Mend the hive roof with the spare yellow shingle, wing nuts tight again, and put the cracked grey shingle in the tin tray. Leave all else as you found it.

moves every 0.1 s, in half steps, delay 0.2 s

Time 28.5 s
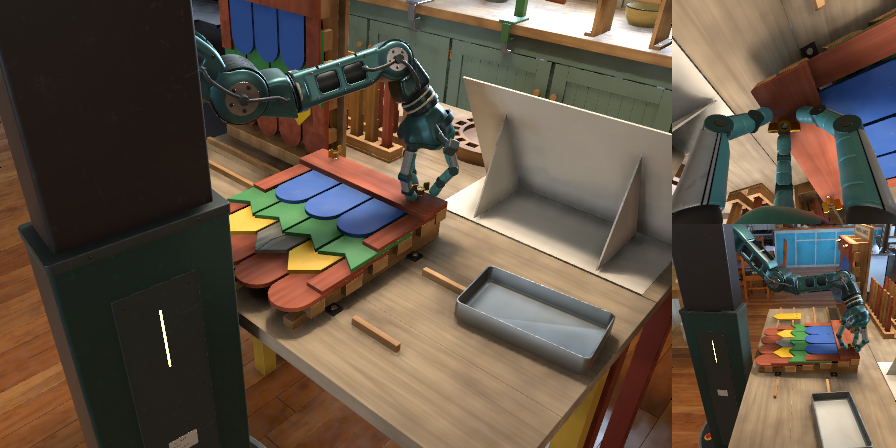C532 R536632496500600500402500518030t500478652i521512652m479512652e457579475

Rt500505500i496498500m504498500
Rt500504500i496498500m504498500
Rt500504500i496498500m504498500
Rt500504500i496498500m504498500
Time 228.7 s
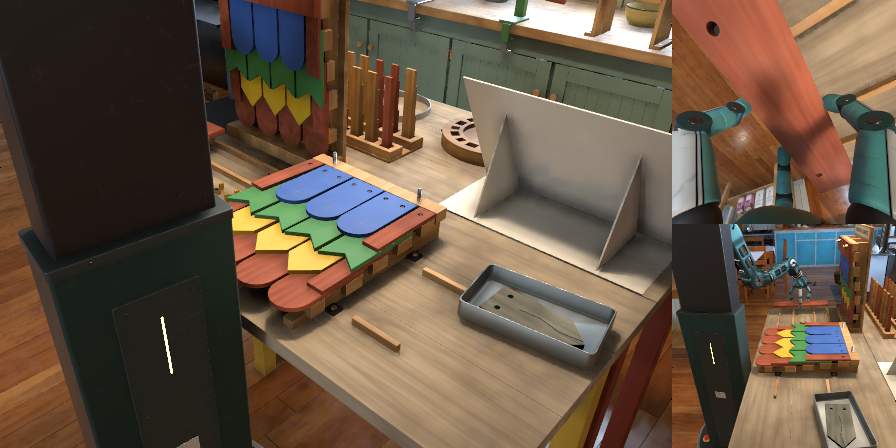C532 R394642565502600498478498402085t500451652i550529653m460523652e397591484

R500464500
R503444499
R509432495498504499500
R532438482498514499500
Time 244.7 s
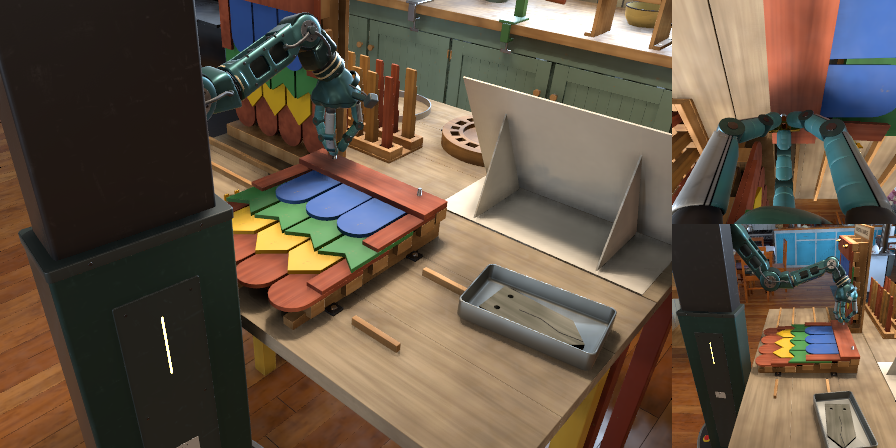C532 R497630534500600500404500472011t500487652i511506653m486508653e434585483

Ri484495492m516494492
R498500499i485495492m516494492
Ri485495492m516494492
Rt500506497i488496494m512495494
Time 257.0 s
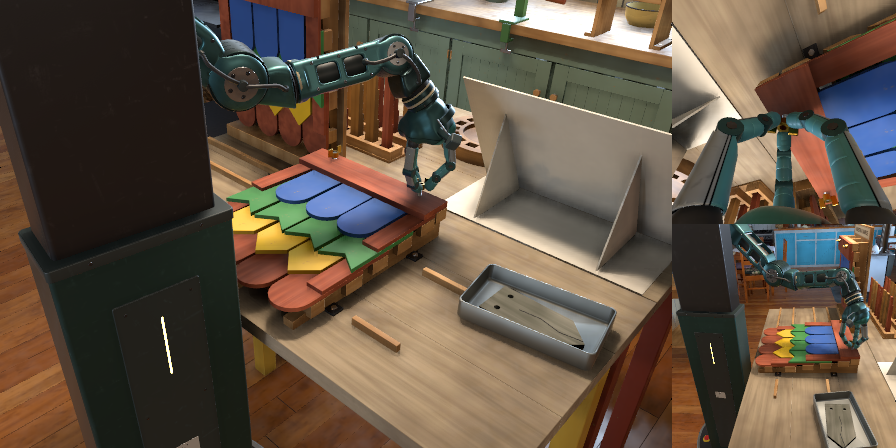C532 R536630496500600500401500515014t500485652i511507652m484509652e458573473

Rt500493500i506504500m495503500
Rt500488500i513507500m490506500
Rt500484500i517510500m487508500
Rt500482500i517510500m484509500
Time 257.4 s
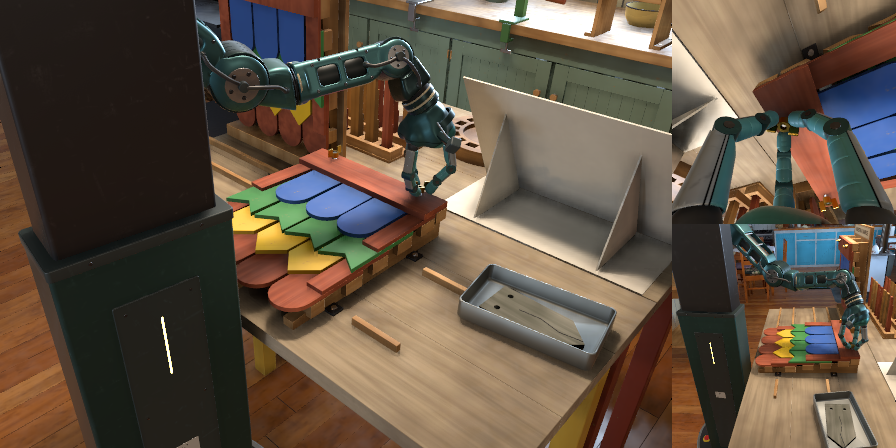C532 R536631496500600500401500515022t500481652i515509652m481511652e458573473

Rt500482501i517510501m483510500
Rt500482501i516509501m483510500
Rt500482500i516509500m483510500
Rt500481500i516509500m483510500
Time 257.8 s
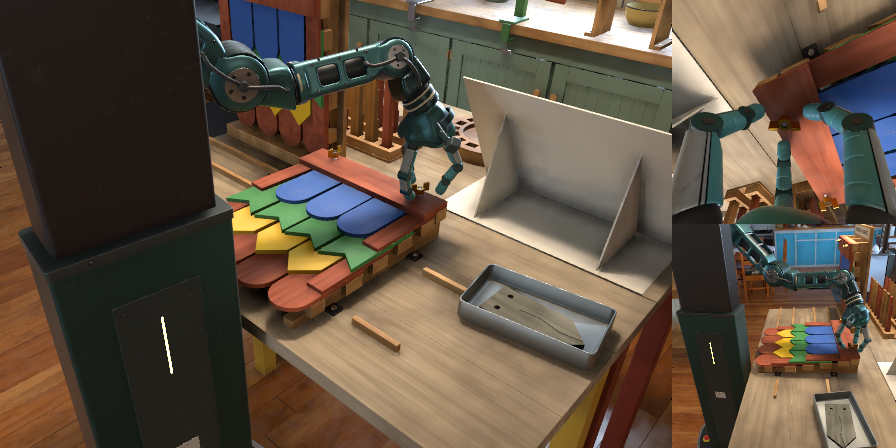C532 R536631496500600500401500515065t500459653i535520652m464521653e458573473

Rt500481500i517510500m483510500
Rt500481500i517510500m484509500
Rt500484500i517510500m484509500
Rt500483499i516509499m486508499
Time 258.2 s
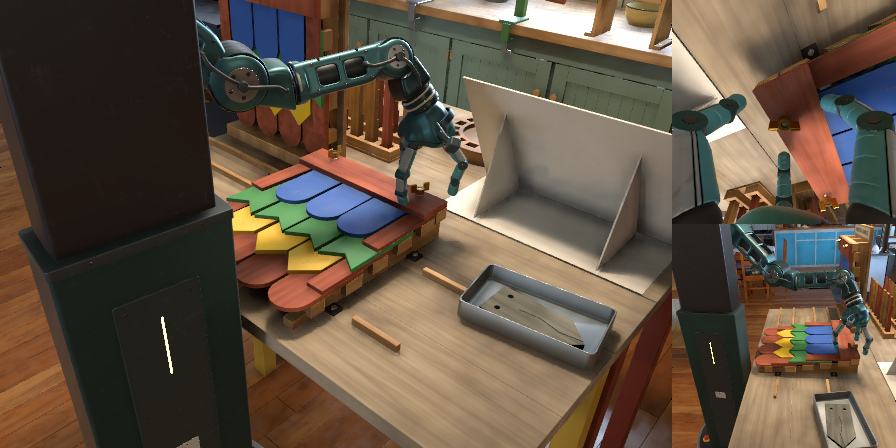C532 R536631496500600500401500515111t500436653i554531653m443533653e458573473

hold
Rt500493500
Rt500497500i502501500
Rt500499500
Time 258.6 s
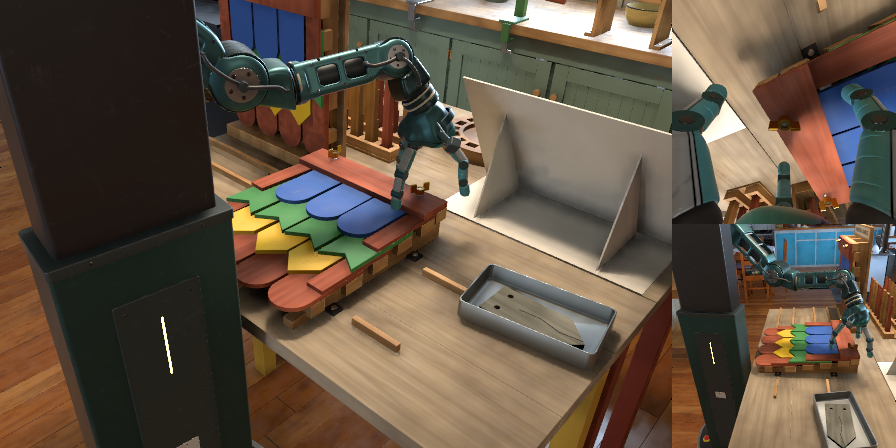C532 R536631496500600500401500515148t500417652i572541652m427542652e458573473

hold
hold
R500498500
R500486500
R500474500
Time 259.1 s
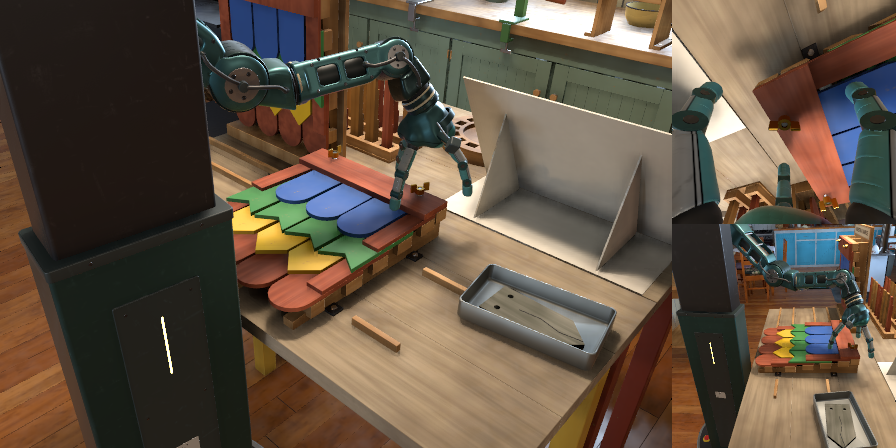C532 R536631496500600500401500515148t500416652i573542652m427542652e458573473

R500468500
R500470500
R500480500
hold
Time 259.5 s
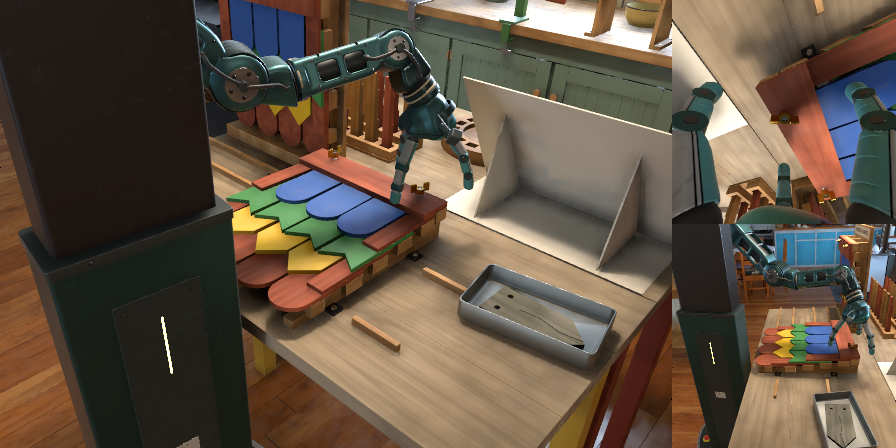C532 R536626496500600500401500515148t500416652i573542652m427542652e458573473

hold
hold
R470492504500490509500
R439486509500478515500
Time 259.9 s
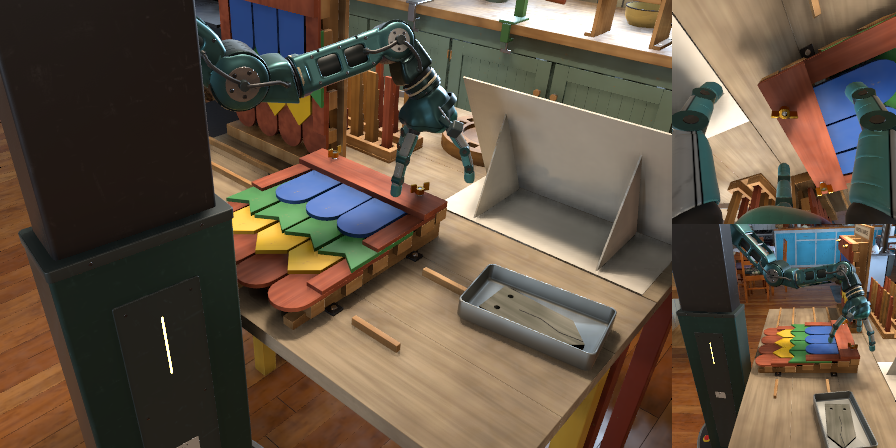C532 R536624496500600500401500515148t500416652i573542652m427542652e458573473

R424488512501472518500
R424492512500474520500
R437494508501478518500
R455498506500482513500
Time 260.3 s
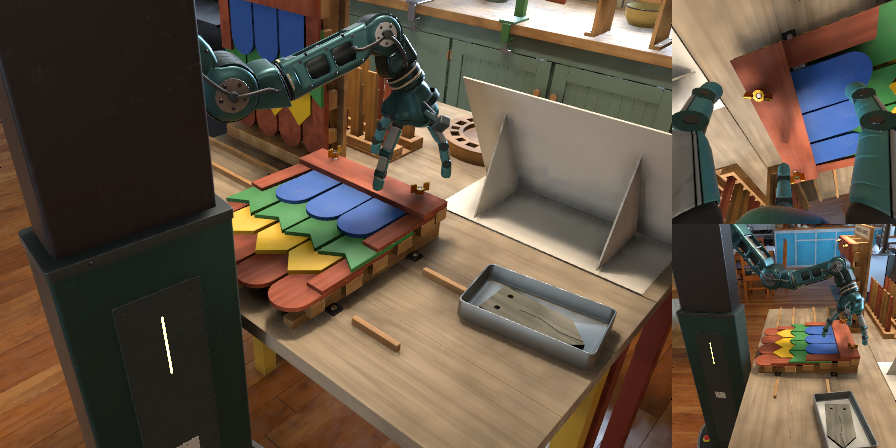C532 R522622498489599499401489498148t500416652i573542652m427542652e453578472

R477500503
R490500502
hold
hold
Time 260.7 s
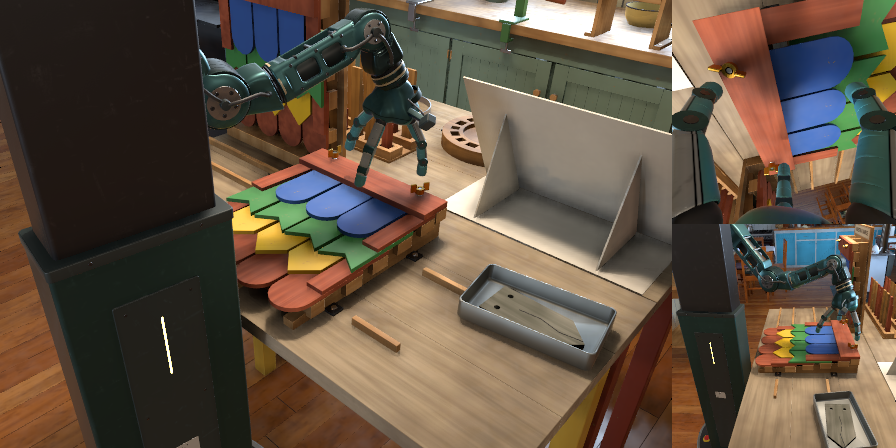C532 R516621499483599498402483490148t500416652i573542652m427542652e450580472

hold
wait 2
R501516498
R501532498502498501500
R498536499
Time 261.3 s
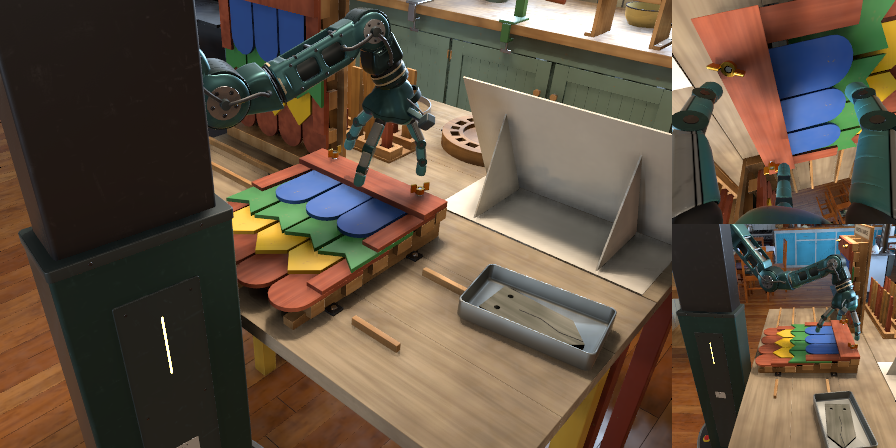C532 R516622499483599498402483490148t500416652i573542652m427542652e450580472

R503530497500500500500
R521518488
R536506475
R521500459
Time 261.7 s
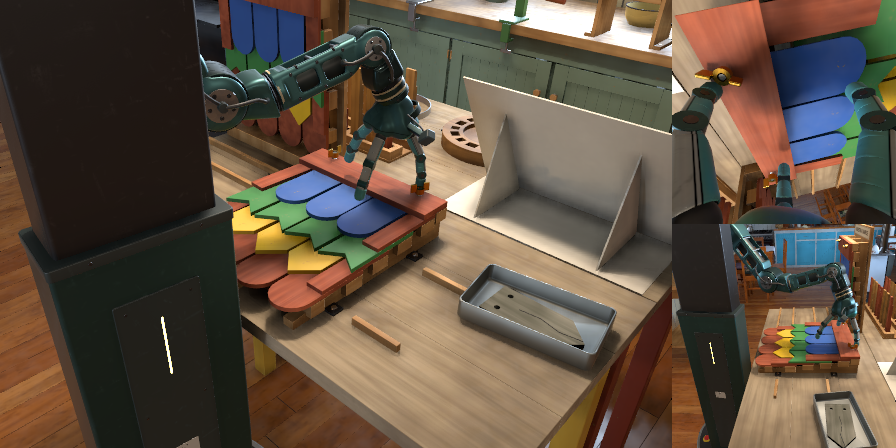C532 R517629498482598498402482490148t500416652i573542652m427542652e451580471

R492500446
R460500462
R444498492
R454498528
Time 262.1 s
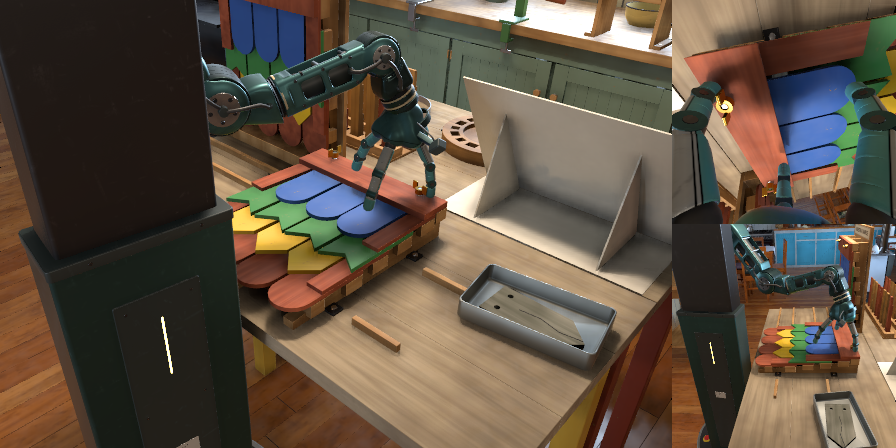C532 R517629490483598499402483489148t500413651i573542652m427542652e449582466

R479500552t500504502
R514500557t500504502
R544500542
R556500503
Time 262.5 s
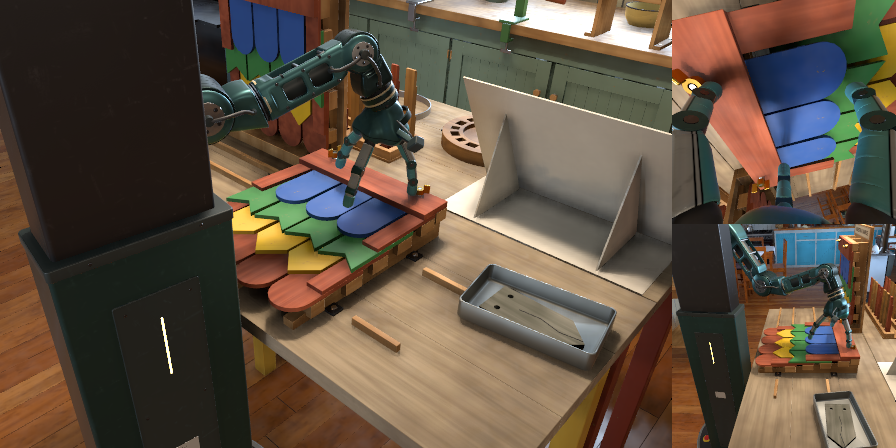C532 R512629496483598498402482491148t500418654i573542652m427542652e447583470

R546500466
R512498446t500495498
R477500443t500495498
R452500471t500497498
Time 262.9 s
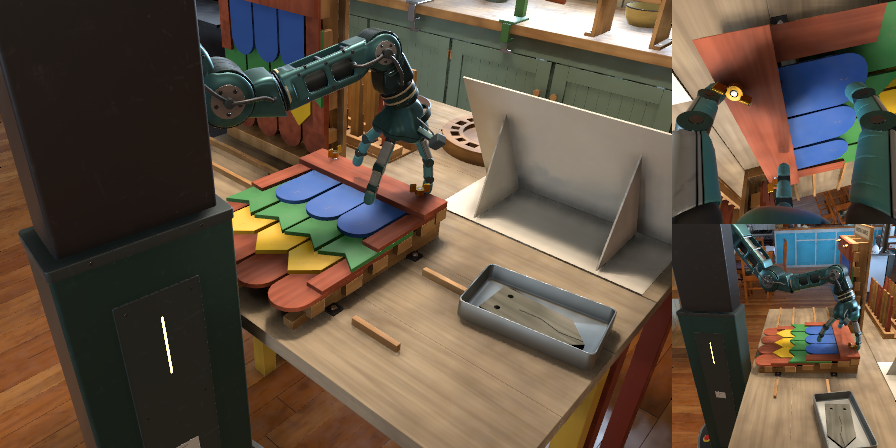C532 R520629494482598498402482489148t500417653i573542652m427542652e452579469

R445500505
R464500541t500503501
R491500558t500505502
R527500556t500504502
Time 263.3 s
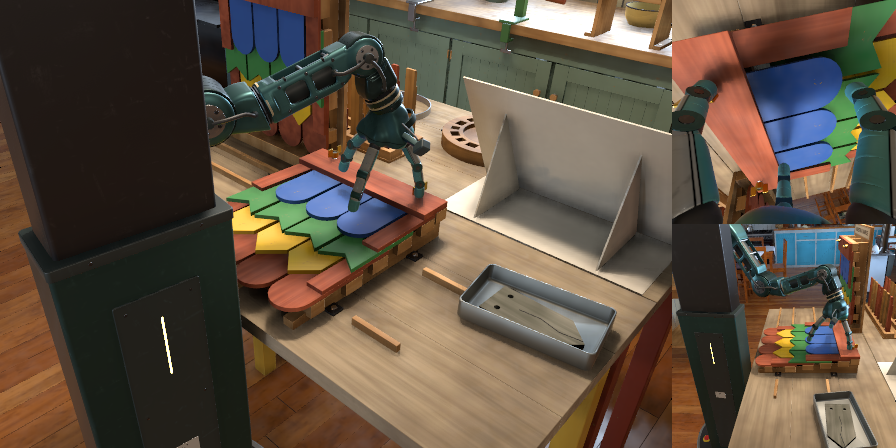C532 R512629491483599498402483492148t500412651i573542652m427542652e445585467

R554502531
R555500490
R536500455t500495498
R497500444
